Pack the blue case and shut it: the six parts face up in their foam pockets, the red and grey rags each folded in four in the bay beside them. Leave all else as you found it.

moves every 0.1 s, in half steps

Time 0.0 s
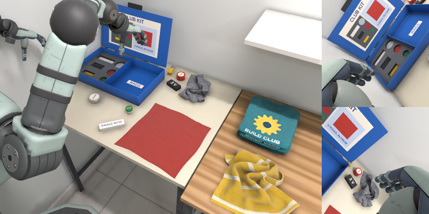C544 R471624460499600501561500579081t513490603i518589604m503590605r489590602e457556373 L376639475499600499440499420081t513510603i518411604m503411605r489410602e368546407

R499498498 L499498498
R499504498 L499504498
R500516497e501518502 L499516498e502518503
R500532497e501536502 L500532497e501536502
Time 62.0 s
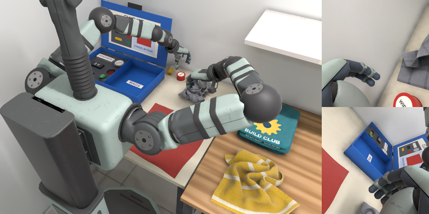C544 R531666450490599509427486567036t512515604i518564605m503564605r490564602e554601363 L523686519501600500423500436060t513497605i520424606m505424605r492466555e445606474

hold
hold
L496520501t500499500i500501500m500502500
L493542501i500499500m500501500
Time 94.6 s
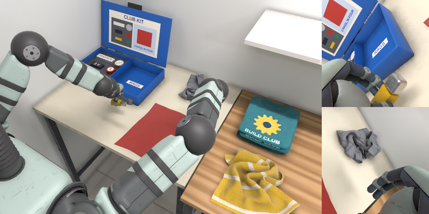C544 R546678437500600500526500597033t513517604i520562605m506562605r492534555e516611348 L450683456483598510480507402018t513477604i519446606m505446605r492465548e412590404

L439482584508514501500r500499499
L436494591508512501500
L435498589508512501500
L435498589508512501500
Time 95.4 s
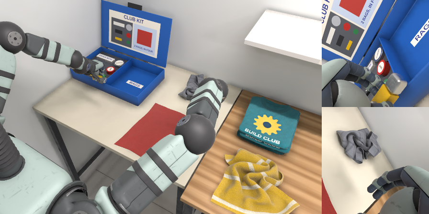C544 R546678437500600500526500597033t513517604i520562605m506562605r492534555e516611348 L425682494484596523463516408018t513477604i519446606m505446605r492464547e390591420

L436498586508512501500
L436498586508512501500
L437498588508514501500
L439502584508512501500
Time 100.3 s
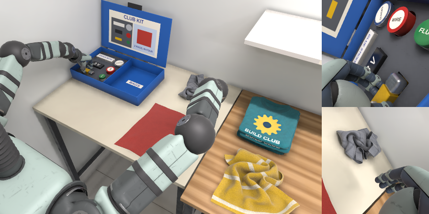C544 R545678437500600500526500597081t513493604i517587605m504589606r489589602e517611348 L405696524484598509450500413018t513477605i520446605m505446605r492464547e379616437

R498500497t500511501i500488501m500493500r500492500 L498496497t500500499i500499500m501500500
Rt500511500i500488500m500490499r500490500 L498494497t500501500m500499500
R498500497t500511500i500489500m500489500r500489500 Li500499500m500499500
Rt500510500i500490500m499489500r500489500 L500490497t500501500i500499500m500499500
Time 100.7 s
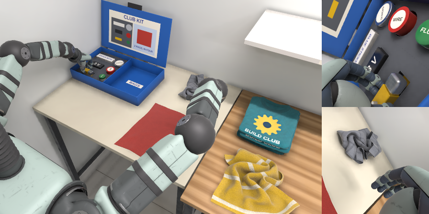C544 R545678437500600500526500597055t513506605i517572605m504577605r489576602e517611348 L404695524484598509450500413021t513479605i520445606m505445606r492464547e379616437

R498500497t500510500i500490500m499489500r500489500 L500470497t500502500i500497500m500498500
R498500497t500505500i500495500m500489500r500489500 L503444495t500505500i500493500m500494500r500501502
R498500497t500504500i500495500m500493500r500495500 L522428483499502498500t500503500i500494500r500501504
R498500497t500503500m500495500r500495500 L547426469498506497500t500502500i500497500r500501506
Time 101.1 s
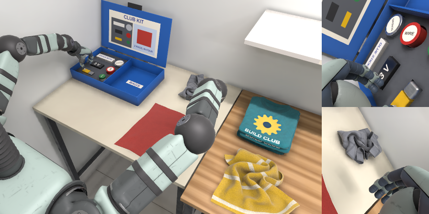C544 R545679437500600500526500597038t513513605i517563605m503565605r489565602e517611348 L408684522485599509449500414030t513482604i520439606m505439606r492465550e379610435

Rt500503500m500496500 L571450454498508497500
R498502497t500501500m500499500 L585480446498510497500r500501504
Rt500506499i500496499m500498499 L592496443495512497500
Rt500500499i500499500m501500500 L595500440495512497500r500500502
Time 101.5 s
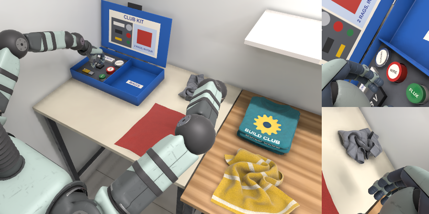C544 R545679437500600500526500597031t513517604i517560605m503562605r489563602e517611348 L425680511488599507443499418031t512482604i520439606m505438606r492466555e384603430

R496500498t500504499i500498500m500498500 L596498437496512495500
Rt500499500i500502500m500500501 L593498440496512495500
L593496440496512495500
R498498497500502500500t500499501 L593500440496512495500
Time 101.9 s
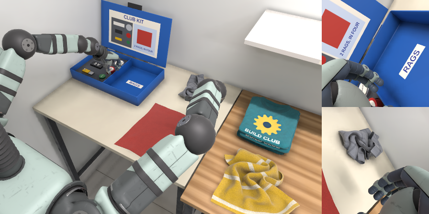C544 R544679437500600500526500597032t513517604i517561605m503562606r489563602e517611348 L445680499491599506436499423031t512482604i520439606m505438606r492466555e392600427

R498500497 L593498440496512495500
R496500498 L593498440496512495500
L592498443496510495500
L592498443496510495500
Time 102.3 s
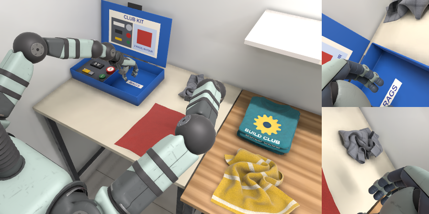C544 R544680437500600500527500596032t513517605i517562605m503562606r489563602e517611348 L465680487495600504430499428031t512482604i520439606m505438606r492466555e401601423

L593498440496512495500
L591498441496512495500
R496500498 L591498441496512495500
L588498444496512495500
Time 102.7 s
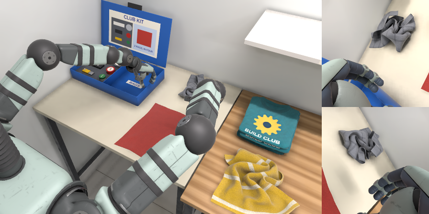C544 R544680437500600500527500596032t513517605i517562605m503562606r489563602e517611348 L485680475498600501424499435031t512482604i520439606m505438606r492466555e412604418

L570500453496510495500
L548498467499506496500
L523498484
L507498492
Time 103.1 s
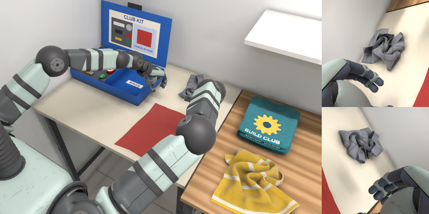C544 R544680437499600500527500596032t513517605i517562605m503562606r489563602e517611348 L494680469500600500422500437031t512482604i520439606m505438606r492466555e418608416

hold
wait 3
Lt500501500i500499500
Lt500507501i500492501m500496500r500501504
Lt500517501i499482501m499487501r499500521
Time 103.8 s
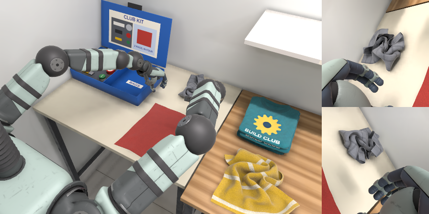C544 R544680437499600500527500596032t513517605i517562605m503562606r489563602e517611348 L494680469500600500422500437035t512484605i520436606m505438606r492466556e418608416

Lt500523500i498479500m499479501r498478542
L497498500t500521498i498481498m498479500r498454542
Lm499484498r499446523
hold
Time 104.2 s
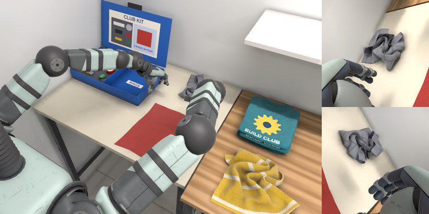C544 R544680437499600500527500596032t513517605i517562605m503562606r489563602e517611348 L494680470500600500422500437081t512508604i518414605m504414606r490427604e418608416

Lr500483498
hold
R496502498 L496502498t500493501i500503500m500504500r500503499
R496510498 L496510498t500489501i500506500m500508500r500508500
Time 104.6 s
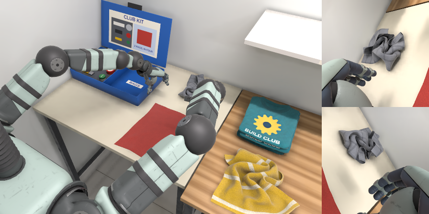C544 R544680437500600500527500596032t513517605i517562605m503562606r489563602e517611348 L494680469500600500422500437081t512509604i518414605m504411605r490412602e418608416

R497520500 L496520498t500488501i500509500m500510500r500510500
R499526498 L498528497t500489500i500508499m500511500r500510500
R499534498499498498500 L498534497498500501500t500489500i500508499m500511500r500511500
R498540497 L496540495t500489500i500508500m500511500r500511500
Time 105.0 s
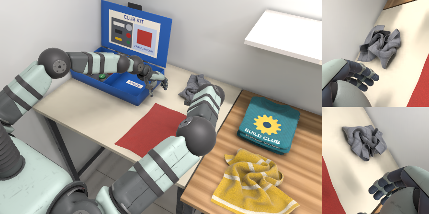C544 R544686437500600500526500596032t513517605i517562605m503562606r489563602e517614349 L494686469499600500422500437056t512494605i518426605m504425605r490425602e419611416

R496542498 L496542495500498500500t500493500i500510500m500511500r500511500
R496540498 L496540498500498500500t500495500i500505500m500510500r500505500
R499534498 L496536498t500497500i500505500m500505500r500505500
R499528498498498501500 L498530497t500497500i500505500m500504500r500504500
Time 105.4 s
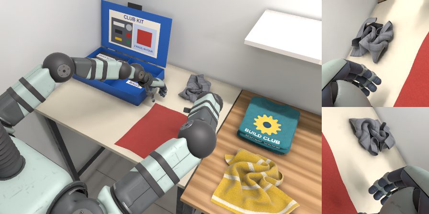C544 R544694437500600499526501597032t513517605i517562605m503562606r489563602e518618350 L494694469499600499422499437038t512486605i518434605m504437605r490434602e420615418

R497524500 L498522497t501500500i500501500m499500500
R496520498500500500500 L496518498t501495499i500503500m500502500
R496516498 L496516498t500498500m500501500
R498514497 L496516498t500496500i500503500
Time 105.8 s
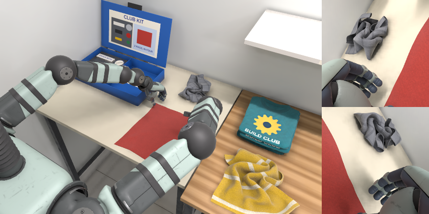C544 R544699437499600499525501597032t513517605i517562605m503562606r489563602e518621351 L494699469499600500422499437032t513483604i517438605m504438605r490438602e421618418

R499516498 L497516500t499500500i500501500
R497516500 L497516500
R497514500 L498514497i500499500
R497512500 L498512497t500501500
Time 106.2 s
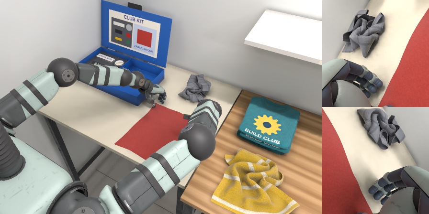C544 R544703437499600499525501597032t513517605i517562605m503562606r489563602e519623352 L494703469499600500422499437031t512482604i517439605m504439605r490438602e421620419

R496508498 L496510498
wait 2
R499500498
Rm500499499
hold
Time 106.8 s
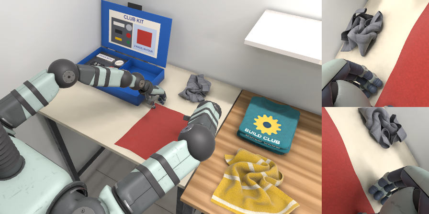C544 R544704437500600499525501597032t513517605i517562605m503561605r489562602e519624352 L494704469499600500422499437032t513483604i518438605m504439605r490438602e421621419

R497502500 L499502498
R497504500
L498504497
Rt500500499
Lt500501501
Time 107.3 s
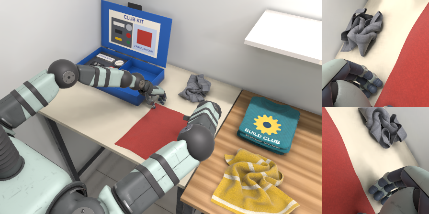C544 R544704437500600499525501597032t513517604i517562605m503561605r489562602e518624352 L494704468499600500422499437031t512482604i518438605m504439605r490438602e422622419

Rm500501501 L497504500
hold
Ri501500501 Lt501502500
Rt500502500i500498500m500497500r500497500 Lt500496500i500503500m500503500r500504500
Rt500503500i500496500m500495500r500495500 Lt500494500i500505500m500505500r500505500
R498504497t500503501i500495500r500495500 Lt500495500i500505500r500505500
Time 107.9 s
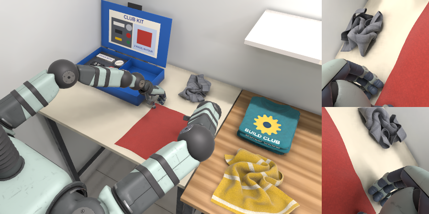C544 R544704437500600499525501597028t513518604i517560605m504558605r489559602e518624352 L494704468499600500422499437026t512480605i517442605m504442605r490442602e422622419

Rt500503501m500495500r500495500 Lt500494500i500505500m500505500r500505500
Rt500503500i500495500m500495500r500495500 Lt500494500i500505500m500505500r500505500
Rt500505500i500495500m500495500r500495500 Li500505500m500505500r500506500
Ri500495500m500495500r500495500 Lt500494499i500505500m500505500r500506500
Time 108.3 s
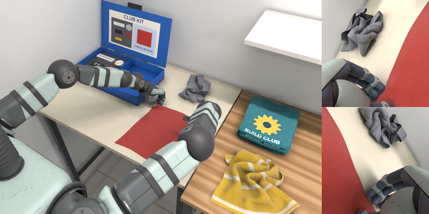C544 R544704437500600499525501597019t513522604i517554605m504552605r489553602e518624352 L494704468499600500422499437015t512476605i517448605m504448605r490448602e422622419

Rt500504500i500495500m500495500r500495500 Lt500493499i500505500m500505500r500506500
Rt500505500i500495500m500495500r500495500 Li500506500m500505500r500506500
Rt500505500i500495500m500495500r500495500 Lt501495500i500506500m500505500r500506500
Rt500505500i500494500m500495500r500495500 Lt501496500i500506500m500505500r500506500
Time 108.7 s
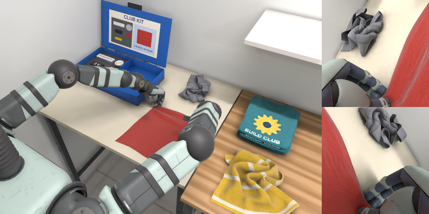C544 R544704437500600499525501597009t513525605i517548606m504546605r489547602e518624352 L494704469499600500422499437004t512470605i518454606m504454605r490456603e422622419

Rt500506500i500494500m500495500r500495500 Lt500496500i500507499m500505500r500506500
Rt500506500i500494500m500495500r500495500 Lt500495500i500507498m500505500r500505499
Rt500506500i500494499m500494500r500494500 Lt500494500i500505499m500505500
Rt500507499i500494498 Lt500493498i499505498m500502499
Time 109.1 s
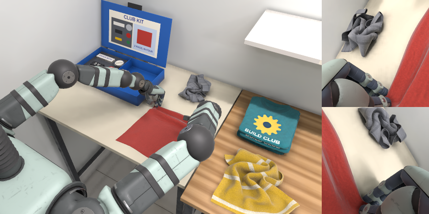C544 R544704437500600499525501597000t513529605i518543606m503541607r489540603e518624352 L494704469499600500422499437000t513469606i518457606m503457607r490461602e422622419

Rt500504499i500497499m500498499 Lt502481493i498512495m500506497r500501500
Rt501515495i499491496m500495497 Lt503471487i498518492m501510495
Rt502525489i498485493m501492495 Lt504467484i498519491m501511495
Rt503530485i497481491m501491494 Li499518491
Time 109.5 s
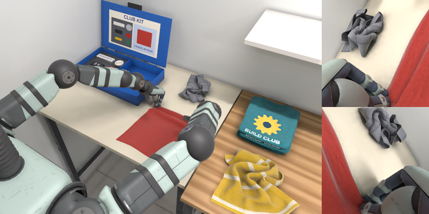C544 R544704437500600499525501597000t513531605i518542605m504540606r489539602e518624352 L494704469499600500422499437000t513468606i518459605m505459606r490462602e422622419

Lt504468484m499510494
hold
Rm499491495
hold
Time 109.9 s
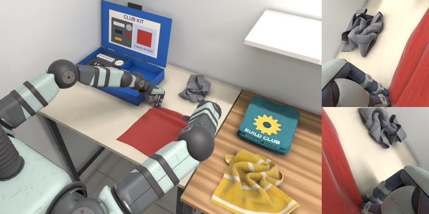C544 R544704437500600499525501597000t513532605i519541605m504540605r489539602e518624352 L494704469499600500422499437000t513468605i518459605m507459606r490462602e422622419

hold
Rt503529485
hold
R493494491502500499500m501492495 L494494492
R484474480503500498500 L484474480502500496500
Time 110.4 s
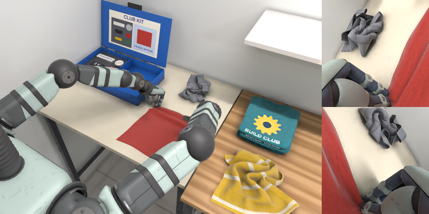C544 R543704437500600499525501597000t513532605i519541605m503539605r489539602e519623352 L493703468499600500422499437000t513468605i518459605m507459606r490462602e421621419

R474450464508500497500 L474450464505498491500
R464428447512500496500 L462428448509498488500
R452424433515498496500 L452424436509500488500
R448432427515498496500 L448434427509500488500
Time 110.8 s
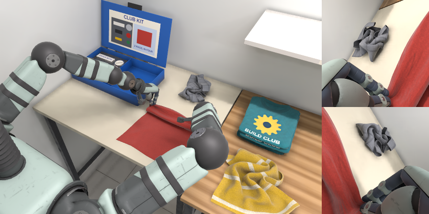C544 R537691427502600507525493596000t513532605i519541605m504539605r489539602e523611337 L487691459506600505423508437000t513468605i518459605m507459606r490462602e414602415

R444452422515498496500 L444452422507500489500
R441468419515500496500 L440468417509500488500
R439488416516500495500e521508407 L440488415510500487500
R438508414519498495500 L438510414512500486500
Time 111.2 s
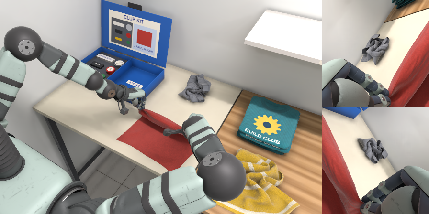C544 R526684411505598518525481595000t513532605i519541605m504539605r489539602e527607316 L476684443515598512424520437000t513468605i518459605m507459606r490462602e406588408

R443528420519498495500 L443530420512500486500
R450540433519498495500 L450544433512500486500
R459546448516498495500 L461550447510500487500
R468550459515500496500 L469552458509500488500e552546502
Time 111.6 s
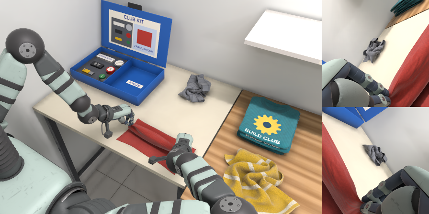C544 R516692397509595532523467592000t513532605i519541605m504539605r489539602e531619301 L466692429525595520427532440000t513468605i518459605m507459606r490462602e411589405

R475550469512500499500 L474550467507500489500e547558514
R480544475512500499500 L477546474507498492500e538564526
R484530482 L485532481505500493500e527556525
R493512491 L493514491e514530514
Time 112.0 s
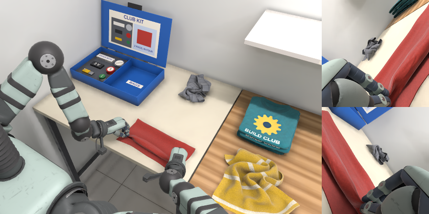C544 R512701391510592538523461589000t513532605i519541605m504539605r489539602e533631295 L462701423531592525429539441000t513468605i518459605m507459606r490462602e419600409

R496502498502500499500
hold
hold
hold
hold
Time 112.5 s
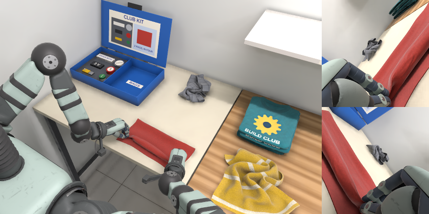C544 R512701391510592539523460589000t513532605i519541605m504539605r489539602e533632295 L462701423531592525429540442000t513468605i518459605m507459606r490462602e419601409

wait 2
R497498500t502526488i497486493m500495496r500502500 L499498498t503472487i498514493m498508496r499498501
R497496500t501509496i499501499m499507500r499510501 Lt501489495i499499499m497496499r499490501
Rt499489500i500517501m500517501r499523502 L499496498t500510499i500483501m497482500r498475502
R499496498t500481500i499519500m500520501r500520500 Lt500519499i500480500m498481500r499479500
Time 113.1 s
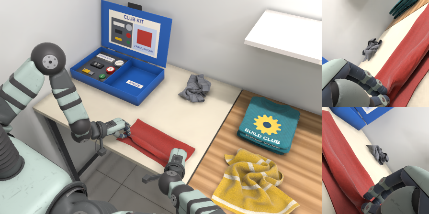C544 R512701391511592539523460589008t513529604i518550606m503550605r488554604e533632295 L462701423531592525429540442008t513470604i518450606m504449606r488446604e419601409

R499494498t500479501i499520499m501515500 L496496498t500521500i500482499m498484499r501487499
Rt500488500i499511499m501512499r501507498 L496496498t500512500i500488499m499489499r502493498
R497496500t500496500m500507500r501505499 Li500495500m500494500
R497494500m500504500 L499492498
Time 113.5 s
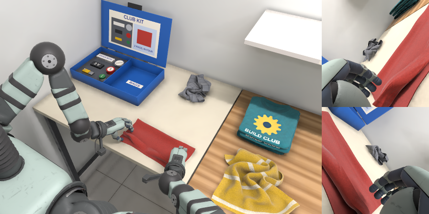C544 R512700391510592539523460589039t513513604i518565605m503564605r490564602e533631295 L462700423531592525429540442039t513486604i518435605m503435605r490436602e419600409

R497486500 L499470498r500499500
R496476498t500501500 L500450497
R498466497 L505446496500506503500m500501500
R499462498 L512454496501514507500e432460518
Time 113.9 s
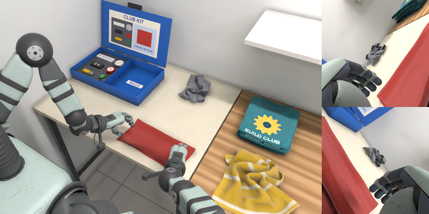C544 R512695391510592539523460589038t513514604i517565605m503565605r490565602e532630293 L463691423530592524427539444039t513486604i518435605m504435605r490435602e413593407

R500460500 L516468495500526510500e421476539
R500460500497498500500 L518480496499534511500e423492548
R503460500493494501500 L520484497499536511500e437500542
R504462499488492501500 L522486493500538513500
